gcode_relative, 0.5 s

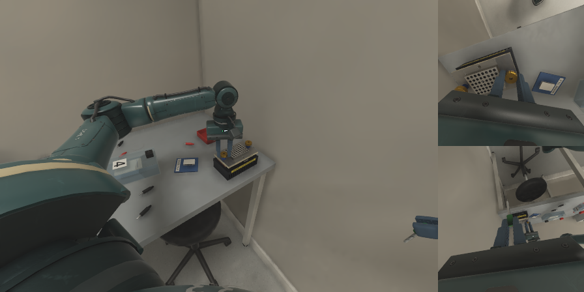R 409 -147 191, 21 67 -71, -95 32 2, 10. L 473 297 92, 0 0 -100, -64 77 0, 25. Base. Head 36 37. Camera 100 51 458, 65 47 -60, 58 -81 0

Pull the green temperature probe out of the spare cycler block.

T1 G91 G1 X0.0 Y0.0 Z0.0 A0.0 B0.0 C0.0 S0.4
T2 G91 G1 X0.1 Y0.0 Z1.0 A-0.4 B0.0 C14.1 S40.0
